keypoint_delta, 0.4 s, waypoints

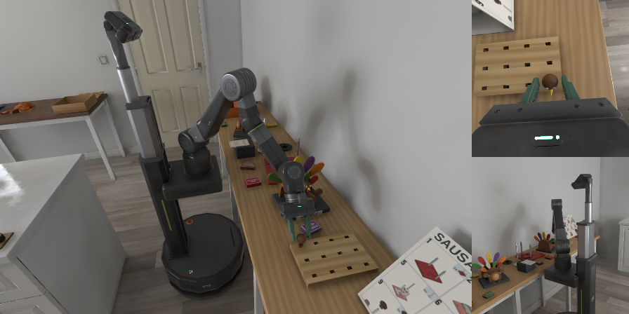R 189 668 526, 10 83 -55, -98 0 -18, 45. Base. Camera 744, -3 53 84, 100 5 0

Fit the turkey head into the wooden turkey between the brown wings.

R501505498460501493539501507 B500500500
